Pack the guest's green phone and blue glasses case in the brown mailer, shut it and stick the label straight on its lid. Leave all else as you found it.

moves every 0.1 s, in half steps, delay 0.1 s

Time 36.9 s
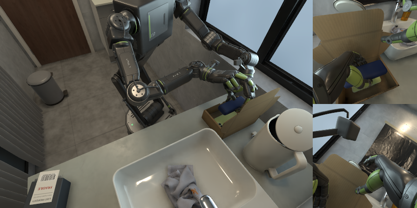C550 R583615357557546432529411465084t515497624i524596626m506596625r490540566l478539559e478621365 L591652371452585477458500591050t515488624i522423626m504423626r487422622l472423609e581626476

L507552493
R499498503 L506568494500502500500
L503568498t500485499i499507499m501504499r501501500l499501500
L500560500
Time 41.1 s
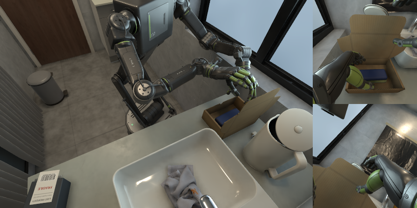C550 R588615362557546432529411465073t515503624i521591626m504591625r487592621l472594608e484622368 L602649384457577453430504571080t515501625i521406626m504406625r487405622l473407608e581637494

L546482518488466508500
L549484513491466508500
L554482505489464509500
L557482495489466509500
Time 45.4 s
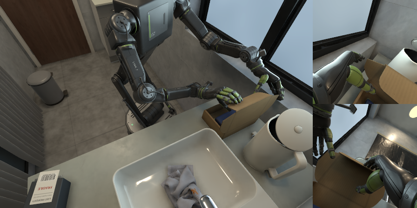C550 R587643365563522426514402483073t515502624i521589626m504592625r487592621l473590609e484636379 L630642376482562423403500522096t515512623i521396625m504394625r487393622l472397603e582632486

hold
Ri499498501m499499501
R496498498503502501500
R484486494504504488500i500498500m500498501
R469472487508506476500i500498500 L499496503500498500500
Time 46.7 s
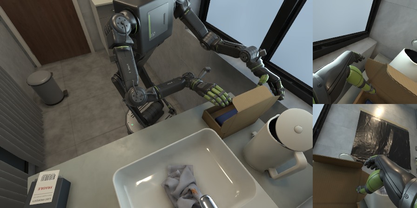C550 R570633360563538432488418444073t515502624i521591625m504590625r487592621l473590609e471638375 L630641376483562423402500522096t515512623i521396625m504394625r487393622l472397603e582632486

R464510486534506489500e476502497
R464512483534506489500m500501500
R470516477532504490500
R476522468526504492500
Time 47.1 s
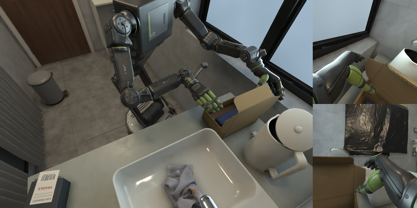C550 R562636357565549442480437425074t515502624i521591625m504591625r487592621l473590609e465638375 L630641376483562423402500522096t515512623i521396625m504394625r487393622l472397603e582632486

R492534448515502497500
R508542432506502498500 L499498498
R526536434e512490492 L497498481
R538524448500500500500 L491496465
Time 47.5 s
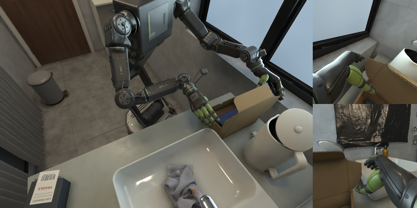C550 R562645345565553446477446419074t515502624i521591625m504591625r487592621l473590609e462637373 L630642375483562423402500522096t515512623i521396625m504394625r487393622l472397603e582632484

R533510480498500501500 L479496473500498500500
R521502513496504505500 L473498492500492500500
R506498527488510511500 L473498506500480500500
R495500528484516516500 L475498512500470500500
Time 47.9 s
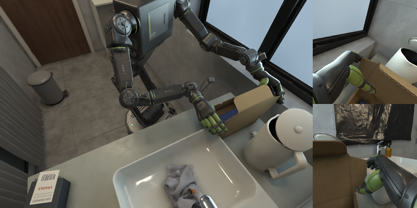C550 R568647341563553443477443421074t515502624i521592625m504591625r487592621l473590609e469638375 L627641371486562423401500517096t515512623i521395624m504394625r487393622l472397603e577634481

R492502527482518519500 L475498510500466500500e471520486
R494504531481516522500i501499501 L474498508499468498500e482510488
R496504537481504525500 L467498512499478498500e494506502
R497504543482490527500i502496501 L460496515500488500500e502506513
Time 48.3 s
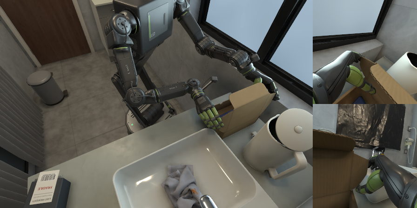C550 R565649346547553430477430432076t515502624i519595625m504591625r487592621l473590609e474640379 L623642373505562422400500493096t515512623i520390623m504394625r487393622l472397603e573637480

R503504548482482527500i503494501 L450498515i501506502e497512514
R507502546482480527500i503495501 L447498514499502498500i501506503e490518514
R512500535485476524500i503496501 L450498507499508498500i501505502
R515502526486472522500e487480477 L456498503500514500500
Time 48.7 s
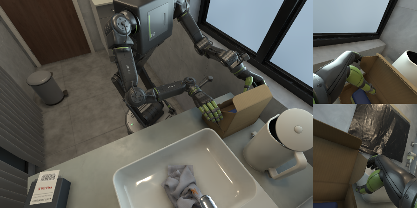C550 R566649355546553429499420440074t515502624i521591626m504591625r487592621l473590609e471639377 L614642376507561421400500491096t515513623i520395624m504394625r487393622l472397603e572640483

R517500518488468515500 L463496503500520500500i502502501
R515498512492466510500 L470496506500526500500
R516498509496466508500 L475498505500530500500
R517498508498470504500i501498500 L481496503500528500500
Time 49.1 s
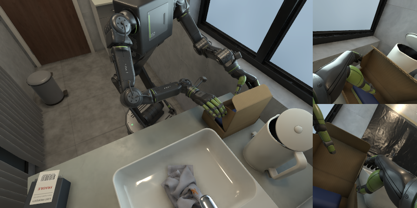C550 R570650358557553437521416449074t515502624i521591626m504591625r487592621l473591609e466634371 L606642377495561421400500507096t515513623i521394624m504394625r487393622l472397603e574641488

R513498506500478500500 L487496502500520500500
R507498503500488500500i501500499 L493498500500512500500
R503498501
Ri501502499 Li500504501
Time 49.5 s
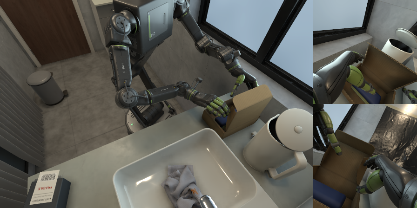C550 R573650359564553445528416453072t515502624i521588625m504591625r487592621l473591609e464632369 L603642377485562423402500519096t515513623i522393624m504394625r487393622l472397603e576640490

Ri500502500
Ri500502500
Ri500502500
Ri501502500 Li499503501
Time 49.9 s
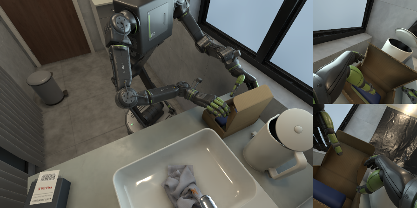C550 R573650359564553445528416453073t515502624i521590625m504591625r487592621l473591609e464632369 L603642377485562423402500519096t515513623i522394624m504394625r487393622l472397603e576640490

Ri501503500
R496496501500504500500t500509500i500491500m500492500r500491500l499492501 L503498505t500492502i499514502m500508500r500508500l500507504
R486494500500518500500t500513500i500487500m500488500r500487500l499488501 L517498510t500488502i500517502m500512500r500512500l500510505
R477492498502530499500t500512500i500487500m500488500r500488500e521516517 L532498515t500486501i500515501m500511500r500511500l500510505
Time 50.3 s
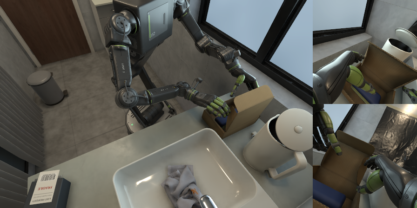C550 R572649358563553443526416452064t515507624i521585625m504587625r487586621l473585610e465633370 L604642377485562423402500519093t515508624i520401625m504399625r487398622l472401605e577640491

R471488493506534498500t500505500i500498500m500499500r500495500l500498498e519514514 L541496514500498500500t500489500i501511500m500512500r500511500l500511503
R464478483512530497500t501515498i500493499m500497499r500497500l500500499e506506506 L544490509502492499500t500491500i500497500m500512500r500511500l500511502
R461468474518518495500t502526495i500487498m500493499e484492491 L545484499504486499500t500490500m500512500r500511500l500509501
R464460464524506496500t502527493i500485497m500490498 L540482492506486498500t500490500m500511500r500511500l500504500
